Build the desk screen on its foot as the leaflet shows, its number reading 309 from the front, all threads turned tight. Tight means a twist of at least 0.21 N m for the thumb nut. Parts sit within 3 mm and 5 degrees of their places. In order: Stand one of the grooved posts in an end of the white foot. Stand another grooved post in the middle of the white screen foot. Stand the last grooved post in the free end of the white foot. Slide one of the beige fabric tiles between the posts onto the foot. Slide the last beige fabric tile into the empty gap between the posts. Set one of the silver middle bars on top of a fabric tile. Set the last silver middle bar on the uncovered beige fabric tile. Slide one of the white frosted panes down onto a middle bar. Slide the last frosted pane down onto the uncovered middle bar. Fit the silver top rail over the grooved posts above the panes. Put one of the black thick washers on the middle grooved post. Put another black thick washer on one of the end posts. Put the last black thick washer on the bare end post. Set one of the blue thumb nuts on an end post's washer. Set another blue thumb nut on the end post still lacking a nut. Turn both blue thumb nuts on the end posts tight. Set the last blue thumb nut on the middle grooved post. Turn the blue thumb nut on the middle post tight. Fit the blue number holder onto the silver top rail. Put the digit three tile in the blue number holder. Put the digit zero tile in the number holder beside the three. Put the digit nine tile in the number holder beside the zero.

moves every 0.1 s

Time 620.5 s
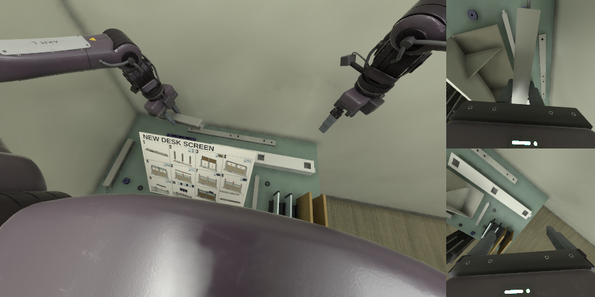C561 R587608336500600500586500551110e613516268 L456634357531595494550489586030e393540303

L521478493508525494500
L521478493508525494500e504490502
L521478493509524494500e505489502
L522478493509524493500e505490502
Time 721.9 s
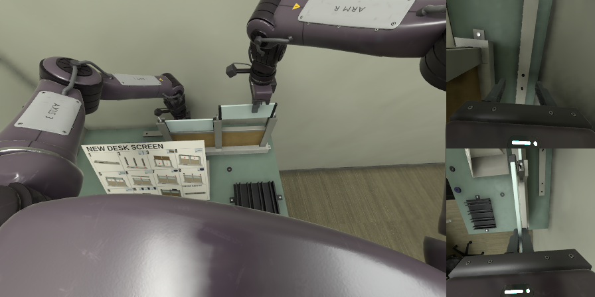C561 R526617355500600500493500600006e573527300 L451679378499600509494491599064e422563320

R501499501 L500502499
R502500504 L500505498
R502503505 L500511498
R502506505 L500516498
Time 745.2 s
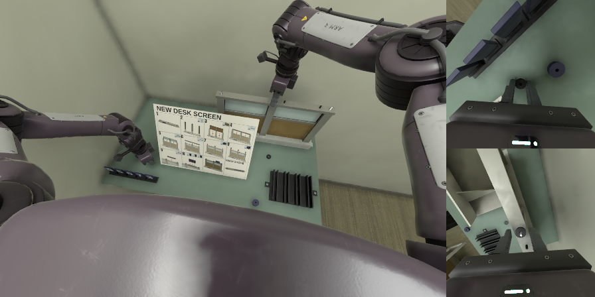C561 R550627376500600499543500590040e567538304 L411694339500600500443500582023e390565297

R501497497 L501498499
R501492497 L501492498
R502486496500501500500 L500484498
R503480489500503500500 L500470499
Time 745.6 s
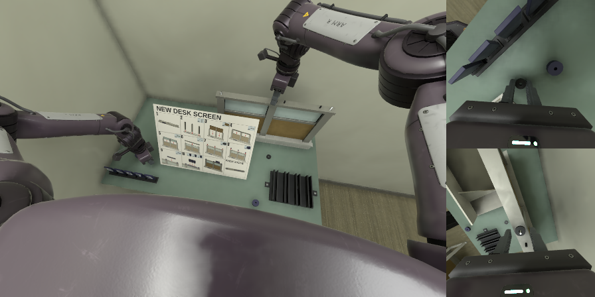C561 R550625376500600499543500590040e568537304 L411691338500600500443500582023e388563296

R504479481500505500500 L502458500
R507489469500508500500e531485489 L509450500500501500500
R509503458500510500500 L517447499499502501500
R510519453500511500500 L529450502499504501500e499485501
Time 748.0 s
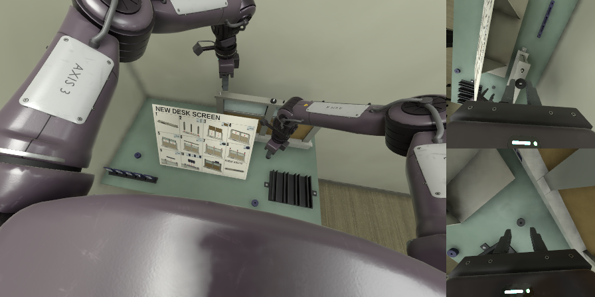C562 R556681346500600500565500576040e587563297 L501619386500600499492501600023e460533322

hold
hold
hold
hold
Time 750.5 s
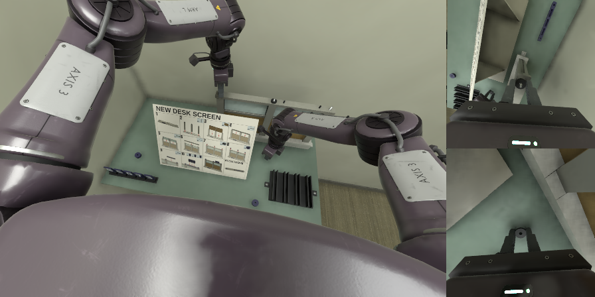C561 R556694347500600499564500577023e581573298 L496627385500600499492501600023e455537324

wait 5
R500499498 L499498498
hold
hold
hold
L499500497500500500517
hold
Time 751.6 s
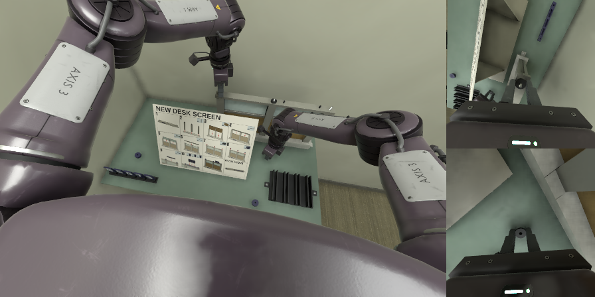C561 R556694347500600499564500576022e581573298 L496627385500600499492501600023e455537324

hold
L499499498
hold
hold
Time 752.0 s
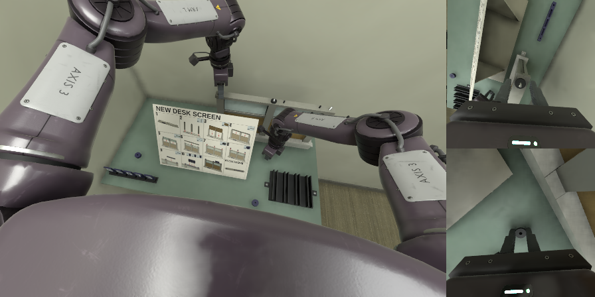C561 R556694347500600499564500577022e581573298 L496627385500600499492501600040e455537324

R500496499 L498498496
R500490499 L497493495
R500479498 L490489492501498500500
R500466498 L480486485501496500500
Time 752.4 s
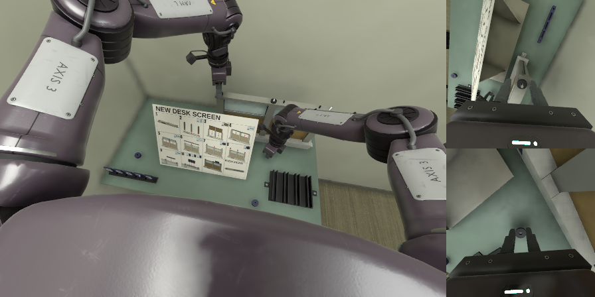C562 R556688347500600500564500577022e583570297 L493624383500600500490500599040e451534324

R500454499 L470485477500494500505e462483497
R501445499500501500500 L459487469499491500500
R505442499e517465496 L453489465499489500500
R511443501499502500500e514467495 L452490464500489500500
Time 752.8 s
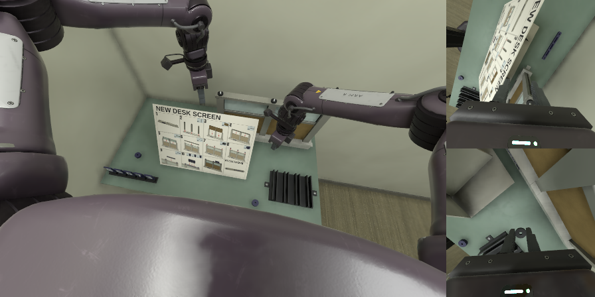C561 R558664347500600500565500576022e593555296 L476618370500600500476500597045e428527320

R518445503499503500500e514469493 L452494465500489500500
R525447504500504500500 L453501467499489500500
R529448506500504500500 L454509471499488501500
R531449507499505500500 L456519474500487501500
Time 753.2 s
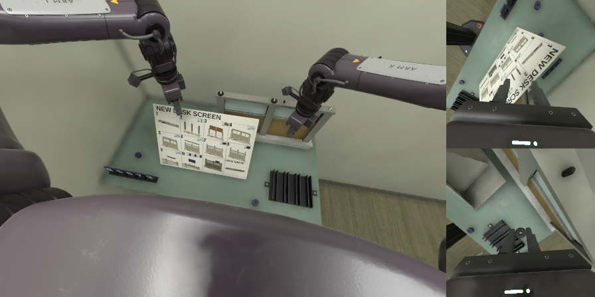C561 R569641351500600500570500572022e601542291 L456620357500600500459500591045e405528310

R532451509499506500500 L456527477500487500500
R533454512500507500500e500479495 L456533479499487500500e471517481
R535461517500508500500 L457535483499488500500e477516482
R538470523500507500500 L457537487500490500500e480520483
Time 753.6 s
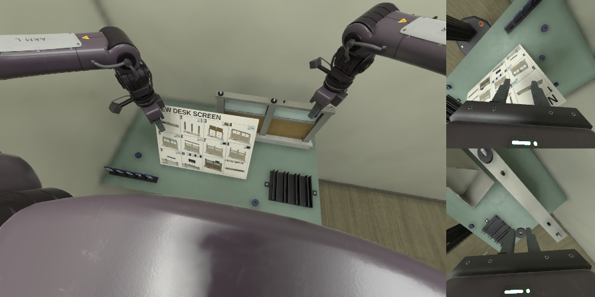C561 R584622358499600500577501564022e603533288 L436635349500600499442501582045e391536300

R539482526500506499500 L458539492500491500500e483526485
R536491528500506499500 L458540496500492500500e485527486
R530497524500504499500 L458541498500493501500e490525490
R520498516501503499500 L458541499501494501500e494520493
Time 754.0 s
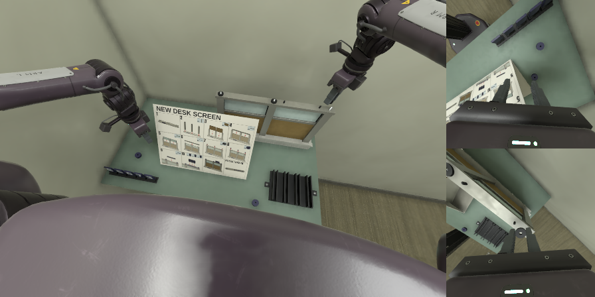C561 R598618369500600499582501558022e593534295 L418654347500600499433501574045e384547292

R511499507 L459540498501494500500
R506499500 L458539497501493500500
R502499497 L461537498501494500500
L466534499500495500500
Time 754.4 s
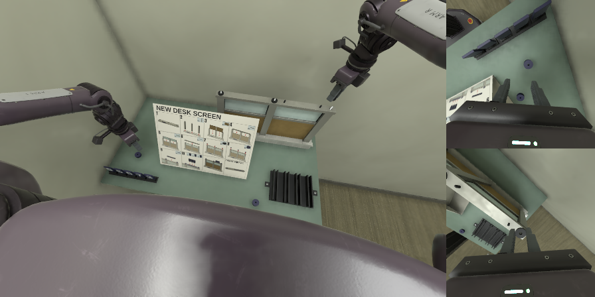C561 R600617371500600500582500557022e590536297 L400671347500600499427500568045e383553291

L473527499500496500500
L483518500501497500500
L491509499501498501500
R501500496 L497502498
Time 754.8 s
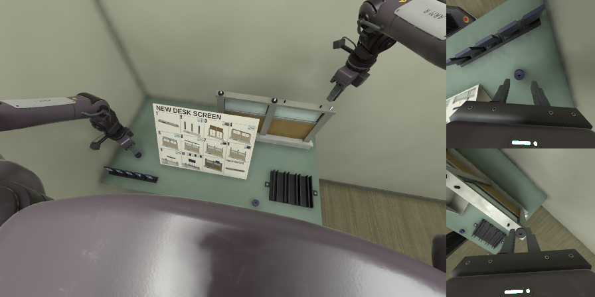C561 R600618371501600500582500557022e590536297 L393679347500600500424500565045e384557292

hold
hold
hold
hold
hold
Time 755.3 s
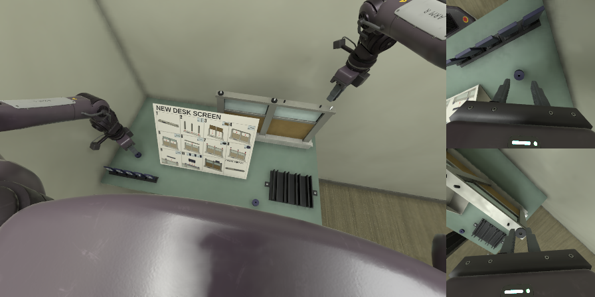C561 R600618371500600500582500557022e590536297 L393678347499600500424500565045e384557292

R500500496 L502499500
R501500495 L503499500
hold
R501500496
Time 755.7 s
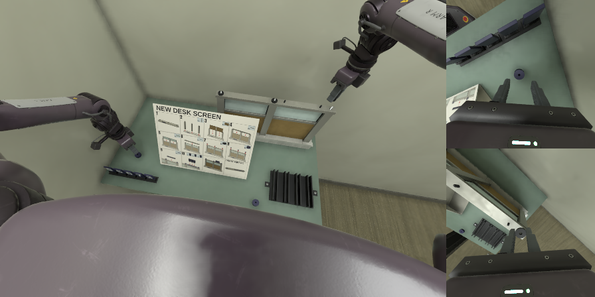C561 R600618371500600500582500557022e590536297 L393679347499600500424500565045e385557293

hold
hold
R501500495 L501500499500501500500
R503501492 L501502498500503500500
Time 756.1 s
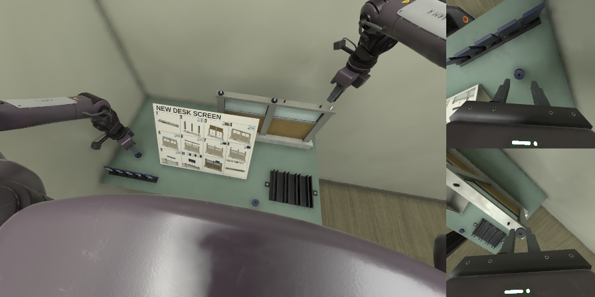C561 R600618370501600500582500557022e591536296 L393679347500600500425500566045e385557293

R506504489500500501500 L501507497500506500500
R507506487 L501513496500509499500
R505507490 L501517496500510499500
R502507495 L501520497501509500500
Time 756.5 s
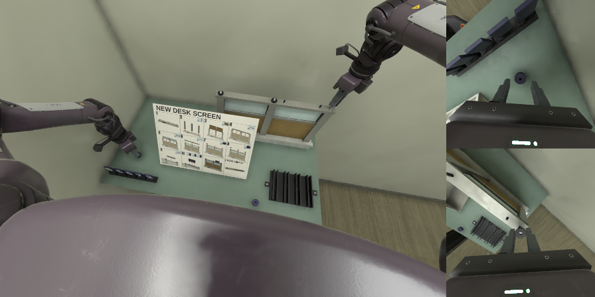C561 R602621367500600500582500557022e596536294 L393685346500600499434501575045e386559295

R500509497 L501520498
R499509498 L500516499500502500460
R500508498 L500510499500501500460
R501508497 L501504499500500500460
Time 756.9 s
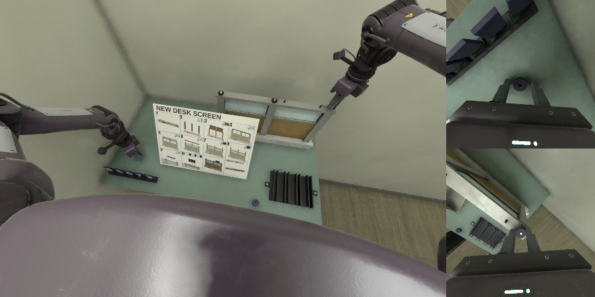C561 R602625367500600500582500557022e596538293 L393692346500600499437501577045e390564298

R501506497 L501500498
R501504497
L501499498500500500466
hold
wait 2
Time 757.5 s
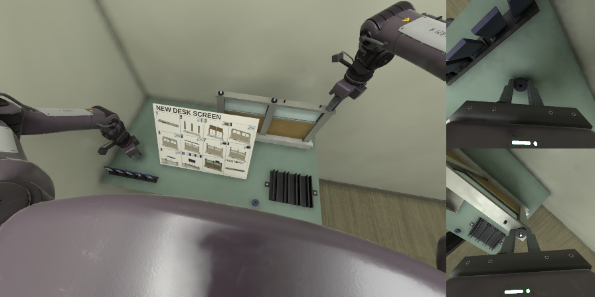C561 R602626367500600500582500557022e596539294 L393692346501600499436501577028e390564298

hold
hold
hold
R500500497500500500518
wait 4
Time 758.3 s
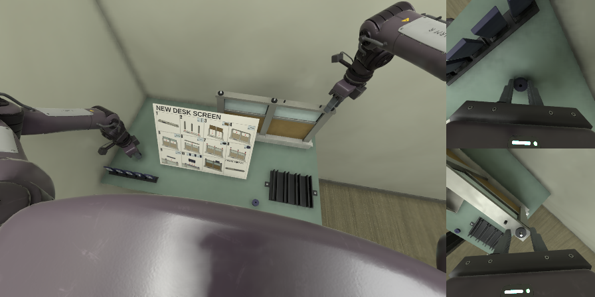C561 R602627367500600500582500557040e596539294 L393692346501600499436501577028e390564298

hold
R501498497500499500500 L501497499
R499494496500498500500 L501491499
R496489493500495500500 L500481499
R490483485500489500500 L500467499
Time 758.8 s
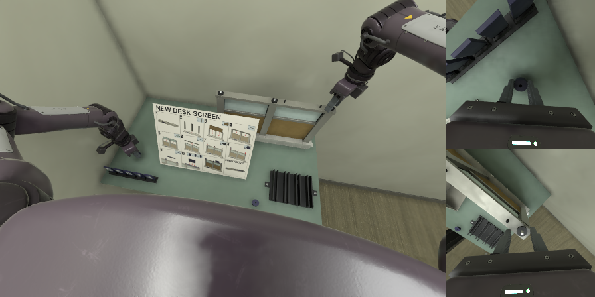C561 R601624366500600499580500560040e598537292 L393689346501600499436501577028e388562296

R482479476500482500505 L502456498
R474479467500473501500e518478480 L506448499
R469482462500467501500e517480479 L512445501500499500500
R468487461500465500500e513484481 L522447503500497501500
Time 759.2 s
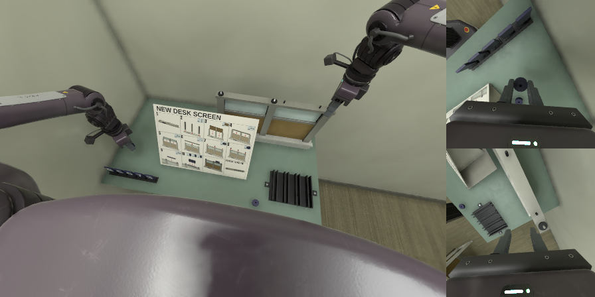C561 R591616354500600500551500586045e607528283 L396668347501600500436500577028e381553288

R469495462500464500500e510489484 L531451505499497501500
R471507464499464501500e508495489 L538454508499496500500
R473519466499465501500e506502494 L542456509499495500500
R475530468500465501500e504507498 L544456508500496500500
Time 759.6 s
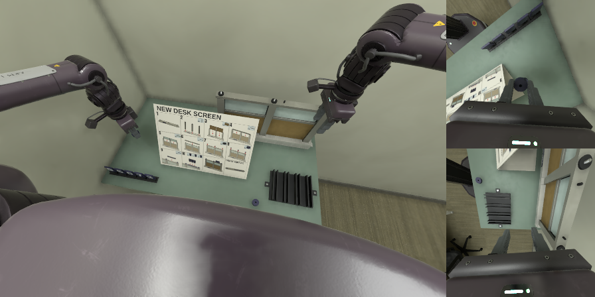C561 R577619338500600500499500600045e612526277 L411647351500600500431500573028e382548289

R477538468500464501500 L544456508500496500500
R478541467500464500500 L543457508500495500500e518483523
R477541467500465500500e501522508 L544459510499495500500e524473528
R477541468500465501500 L544464515499494500500e531468530
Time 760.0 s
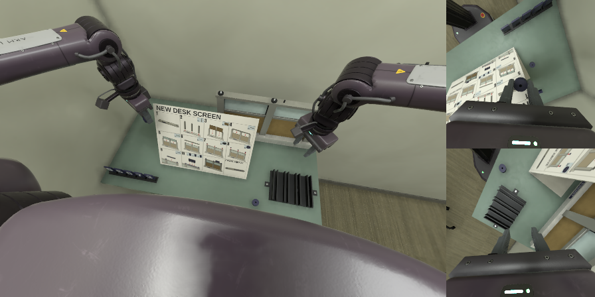C561 R567636324500600500447500585045e613532278 L430629355500600500426500568028e388540298

R477541468500464501500e498527510 L546471521500492500500e537473532
R476541468500465501500e498534510 L547478527500491500500e542480532
R474539468500465501500e494534512 L548483530500490500500e549482532
R472537469501465500500 L549486531501490500500e553488530
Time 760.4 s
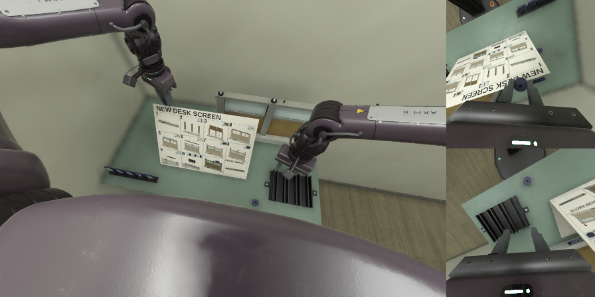C561 R556655311500600499411500545045e611545282 L450619367500600499418500557028e405530311

R470536469501465500500 L550489530501491500500e557493527
R468535468500465501500e480531517 L552494526500491499500e561495523
R468533469500467501500e479534515 L554497523500492499500e563501519
R472530473501471501500e478530513 L556499521501493500500e566509515
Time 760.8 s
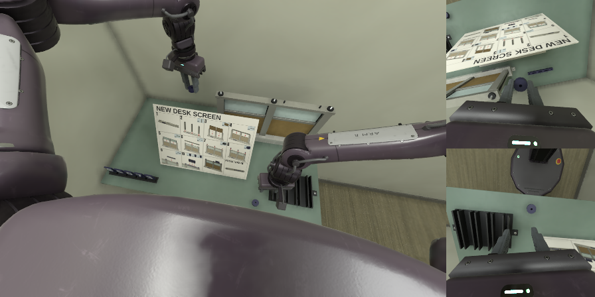C561 R542671297500600499400500494045e602557290 L473616380500600499411501545028e430528321

R477524477501475500500e482530507 L555501519501493500500
R484516484500483500500 L549503516501494500500
R490509491500491501500 L540503512501495500500
R496504496500496500500 L526502507501497500500
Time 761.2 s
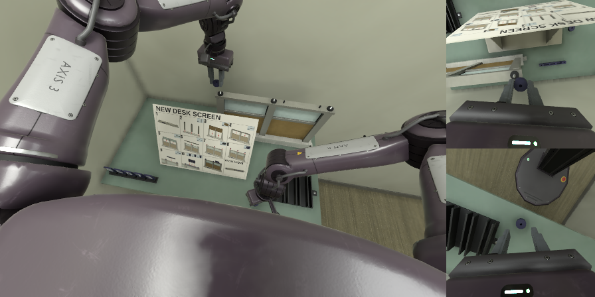C561 R535679290500600500406499467045e596566292 L494617388500600499407500536028e457534323

R499500498500499500500 L514501503
L504500500
Le507501498
hold
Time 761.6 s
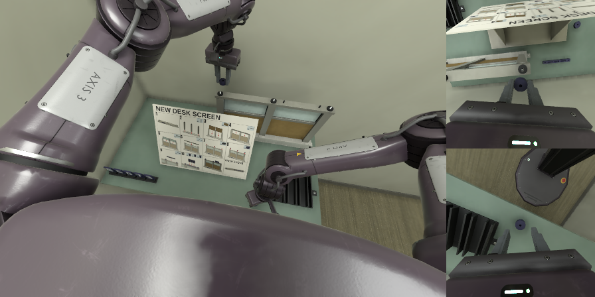C561 R535679290500600499406499466045e595566293 L498617390500600500407500536028e464536322

hold
L498500497500499500500
hold
L499500496
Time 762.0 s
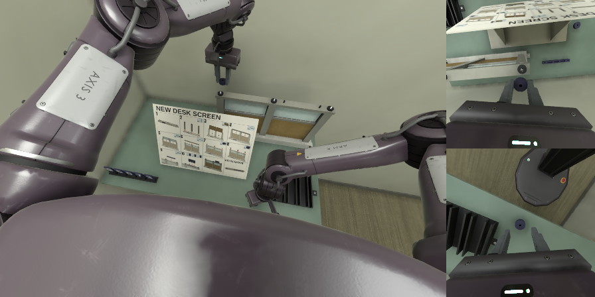C561 R535679290500600499406499466045e596566293 L498617390500600500406500535028e465536322

R499500499
hold
L497499496
L496500494
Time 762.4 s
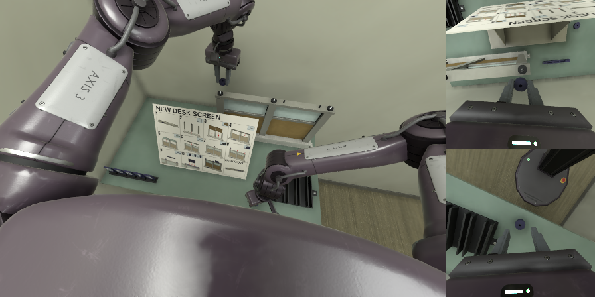C561 R534679290500600499406499466045e596566293 L498617390500600500406500535028e464536322

L496500494
hold
hold
hold
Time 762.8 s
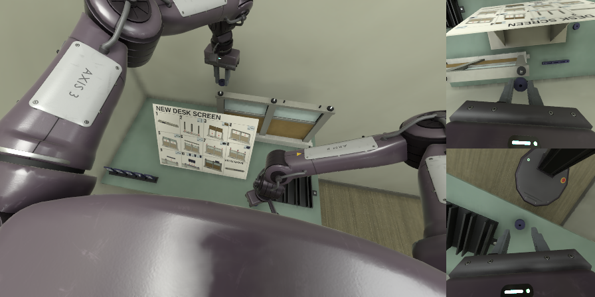C561 R535679290500600499406499466045e596566293 L498617389500600500406500535028e462535323

R500502499500502500500 L497501494
R500505499500504500500 L496502491
R500509500501508500500 L494504489
R500514500501510499500 L494505489
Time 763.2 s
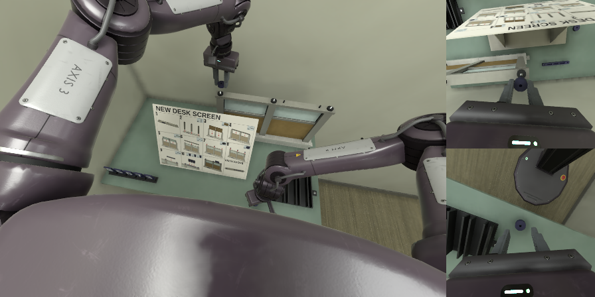C561 R534681290499600500405499470045e596568292 L497618387500600500406500535028e457534323

R500519500500510499500 L496506492
R499521500500509500500 L499506495
R500519500 L500507497
R501515499500502500460 L500507498
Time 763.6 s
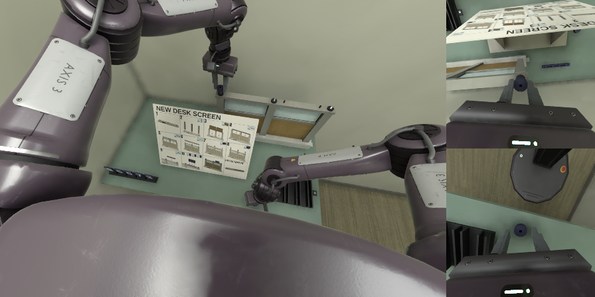C561 R535690290500600500401500484045e594575291 L496621385500600500406500535028e455535324

R500509499500501500460 L499506498
R499504499501500500460e501505497 L498506497
R499501499501500500460e502505496 L498504497
L499502497
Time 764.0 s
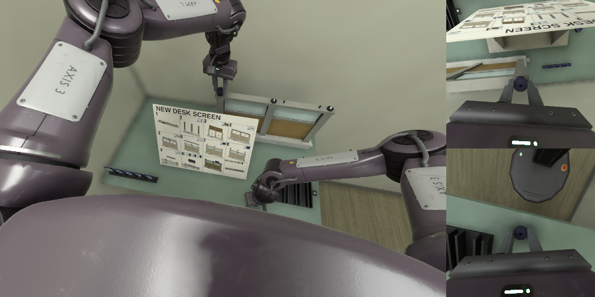C561 R535693290500600500401500485028e594577290 L496624385500600500406500535027e455536324

hold
L499502498
hold
hold
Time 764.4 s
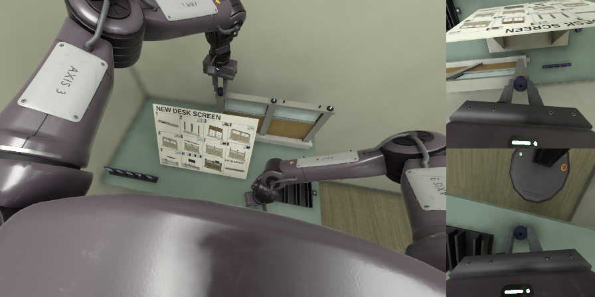C561 R535693291500600500401500485028e594577290 L496624386500600500406500535027e455536324

hold
hold
R503496503500499500500
R507490507500498500500
R512480514500496500500
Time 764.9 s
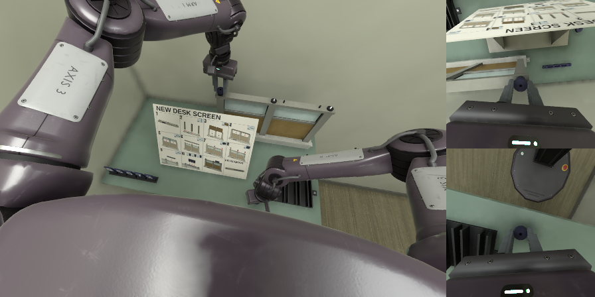C561 R536691292500600500401500484028e596575290 L496624386500600500406500535027e455536324

R518472521500494500500
R523465528499492500500
R526461531499491500500
R527459532500491500500
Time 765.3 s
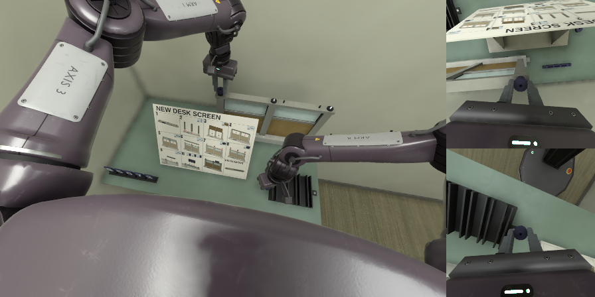C561 R547674306500600500404500471028e603562288 L496624386500600500406500535027e455536324

R527459531500491499500
R528459531500491499500e511468493
R529459531500491500500e509468492
R529459531500491500500e508473491
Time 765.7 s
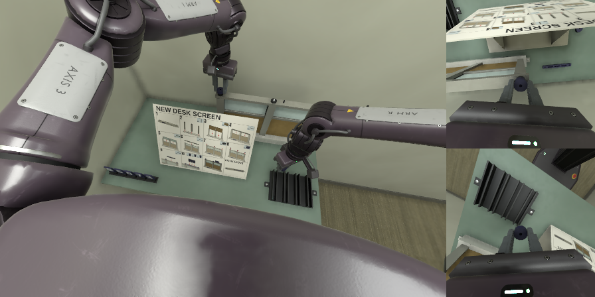C561 R560656320500600500410500457028e610548284 L496624386500600500406500535027e455537324

R529459531500491500500e504477493
R530460530500491499500
R530460530500491499500
R529459530500491500500
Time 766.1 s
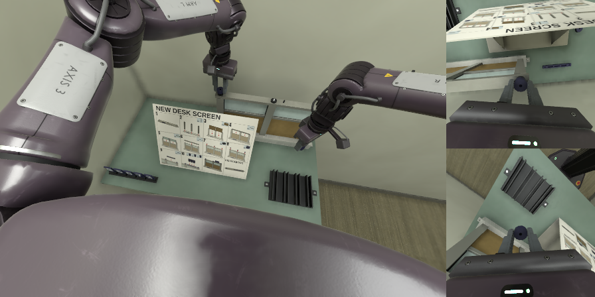C561 R573638334500600500416500445028e612538280 L496624386500600500406500535027e455536324

R529460531500491500500
R531463532500491500500
R533468532500490499500
R537475534500488499500
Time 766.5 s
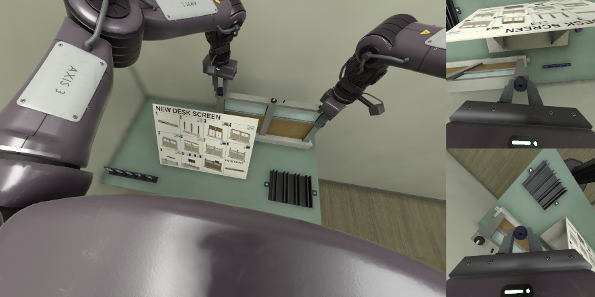C561 R588623349500600500426500433028e610531280 L496624386500600500406500535027e455536324

R538481535500487499500
R536486533500488500500
R532491528500489500500
R523494520501492499500
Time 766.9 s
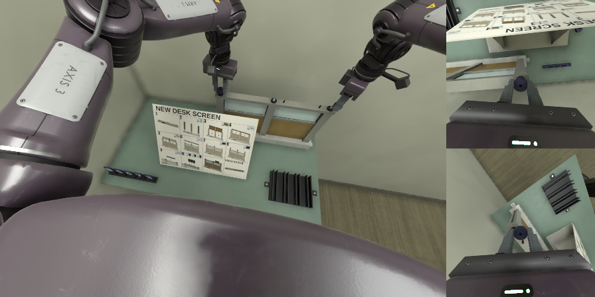C561 R603618362499600499438499421028e600530288 L496624385500600500406500535027e455536324

R512495511501495499500
R505497504
hold
hold
hold
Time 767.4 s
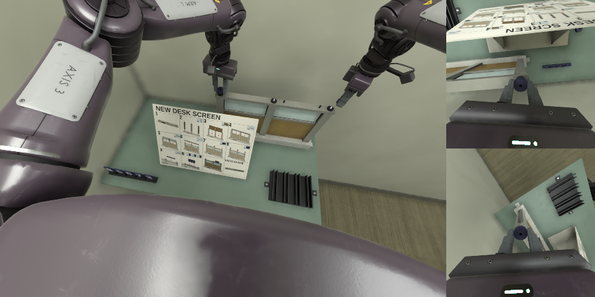C561 R605617365500600500441500419028e597531291 L496624385500600500406500535027e454536324

hold
hold
R497499498
hold
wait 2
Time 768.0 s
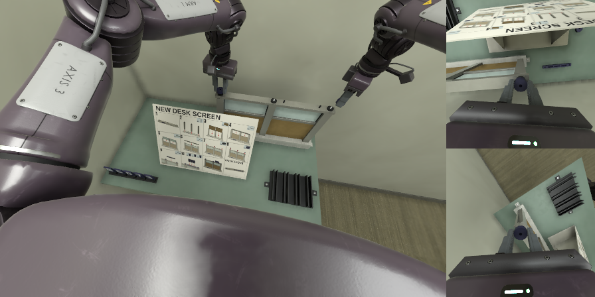C561 R605617365500600500441500420028e597531291 L496624385500600500406500535027e455536324

R496500500
R493502501
R491504502500499500500
R492505503
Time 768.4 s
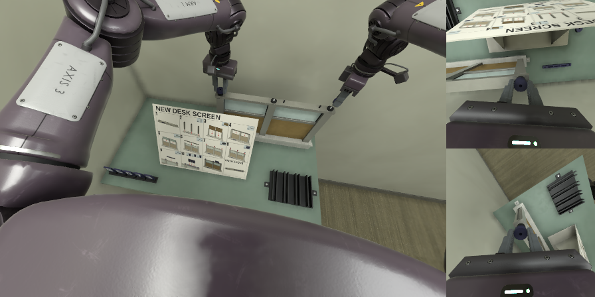C561 R602619366500600500441500419028e596531292 L496624385500600500406500535027e455536324

R494505501
R497506499
R499506498
R500506497
